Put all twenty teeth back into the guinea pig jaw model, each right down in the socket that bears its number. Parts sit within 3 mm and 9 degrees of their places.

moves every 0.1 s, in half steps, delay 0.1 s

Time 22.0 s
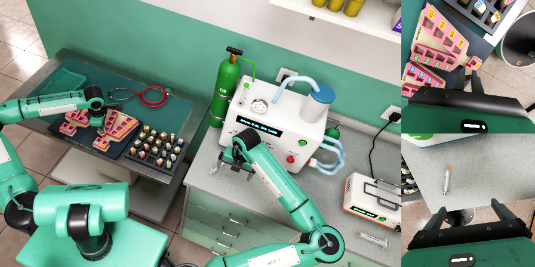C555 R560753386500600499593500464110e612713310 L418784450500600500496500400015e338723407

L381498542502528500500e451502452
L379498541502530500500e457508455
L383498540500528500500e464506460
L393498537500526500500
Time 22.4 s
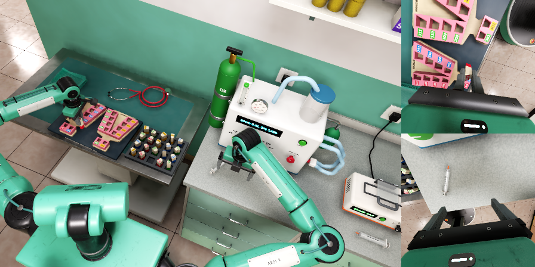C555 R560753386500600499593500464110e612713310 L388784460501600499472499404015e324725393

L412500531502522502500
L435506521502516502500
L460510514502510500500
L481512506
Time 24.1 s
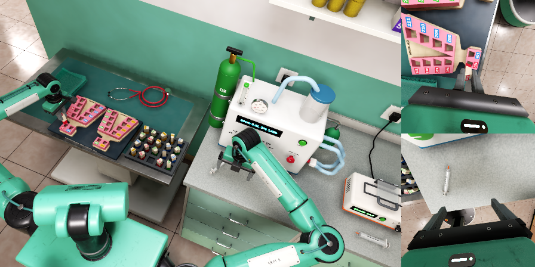C555 R560753386500600499593500464110e612713311 L373788466500600500460500408015e320727389

hold
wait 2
L501500494500500502500
L501500490
L501502490502500502500
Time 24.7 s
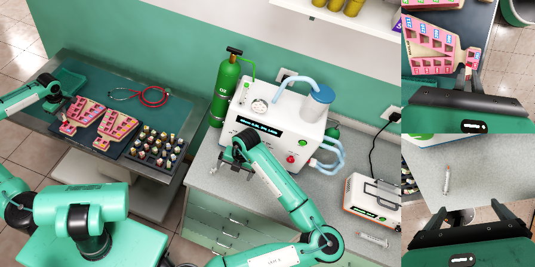C555 R560753386500600499593500464110e612713311 L373788465500600500460500408015e320727389

L501506494
L500508498
L500508498
L500508498
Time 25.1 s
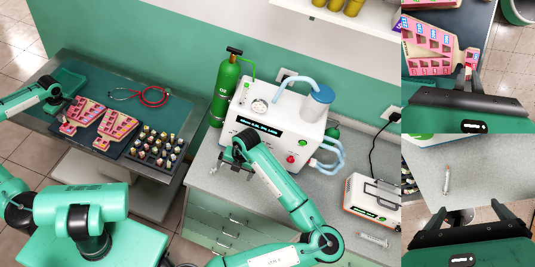C555 R560753386500600499593500464110e612713311 L373790465499600501460500408015e320727389

L500508498
L502508498
L502508498
L500510496
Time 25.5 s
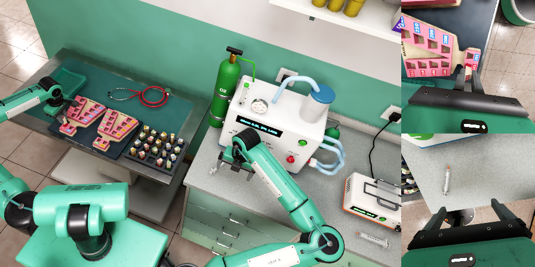C555 R560753386500600499593500464110e612713311 L373792465499600501460500408015e320727389

L500512496
L500512496
L500512498
L500514498
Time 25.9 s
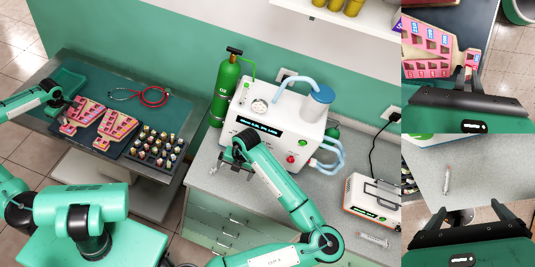C555 R560753386500600499593500464110e612713311 L373794465499600501460500408015e320728389

L500514496
L500510496
hold
hold
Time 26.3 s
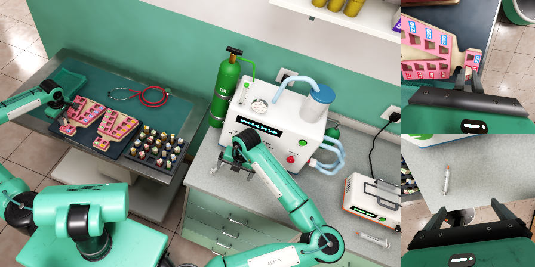C555 R560753386500600499593500464110e612713311 L373795465499600501460501408015e320728389

L500506496498500500512
L500504496
L500502498
L500492498
L502484496
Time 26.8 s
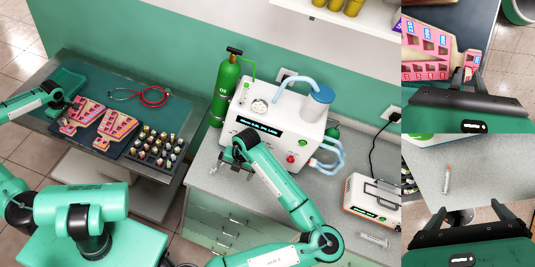C555 R560753386500600499593500464110e612713311 L373796465499600500460500408027e320728389

L509476495500498500500
L523458494500496500500
L541446488500496500500e513482513
L568454481500492500500
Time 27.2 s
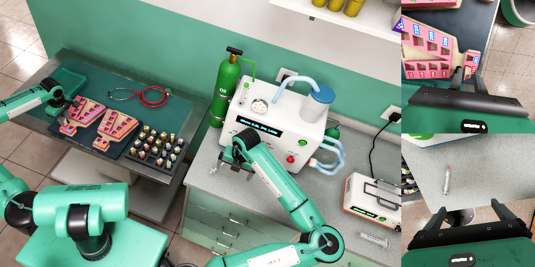C555 R560753386500600499593500464110e612713311 L375791464499600500461500408027e321727390

L591470476500488500500
L608488471500488500500
L616496468500486500500
L620498467500484500500e556492556
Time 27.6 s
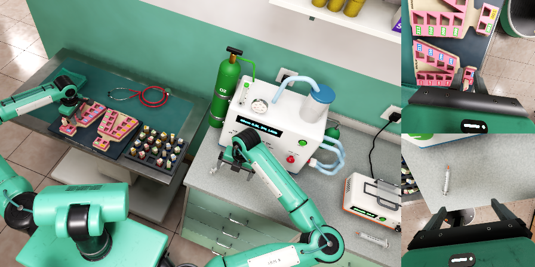C555 R560753386500600499593500464110e612713311 L394784460499600500468500405027e326725396

L622498467500484500500e562484557
L622498467500486498500
L620498467500486498500
L620498467500484498500
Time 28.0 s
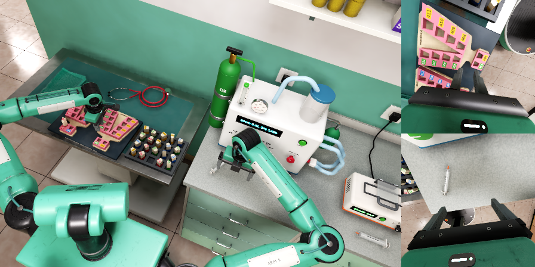C555 R560753386500600499593500464110e612713311 L420784453499600500480500402027e339722408

L620500467498484500500e589494554
L620498467498486500500e597490551
L622498467500486498500e602492545
L620498467502486498500
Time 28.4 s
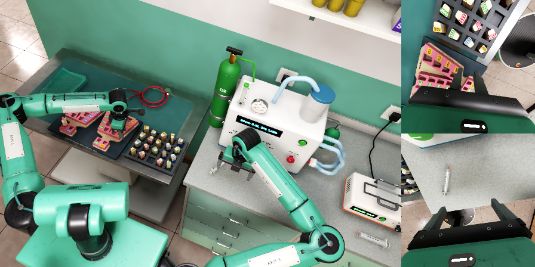C555 R560753386500600499593500464110e612713311 L447784446499600499491499400027e359721420

L618498468500486498500
L616502468500486498500
L608510469500486500500e607502519
L593518474500488500500e597504512
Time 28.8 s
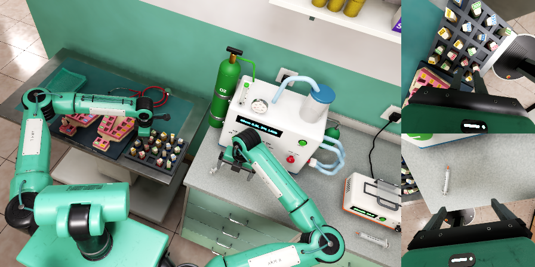C555 R560753386500600499593500464110e612713310 L477785438499600500503500400027e388721428

L573524480500490498500
L546526487500494498500
L523518492
L508512497
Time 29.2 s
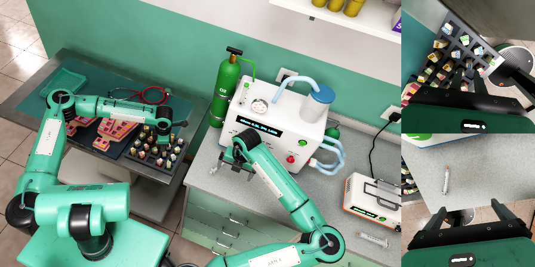C555 R561753386500600499593500464110e612713310 L491790435499600499510499400027e400723429

L500508498
hold
hold
hold
